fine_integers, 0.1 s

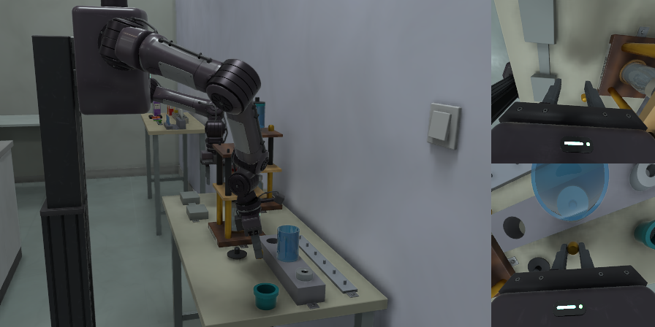R 408 -222 62, 20 -5 -98, -25 -97 -1, 22. L 402 346 113, 0 0 -100, 100 0 0, 45. Base. Camera 56 -1367 602, 26 94 -23, 97 -26 1
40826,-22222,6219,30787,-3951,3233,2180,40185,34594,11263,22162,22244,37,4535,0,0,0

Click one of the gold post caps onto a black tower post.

40377,-20660,11141,30774,-3933,3226,1104,40147,34605,11273,22162,22244,35,4535,-15,-7,2
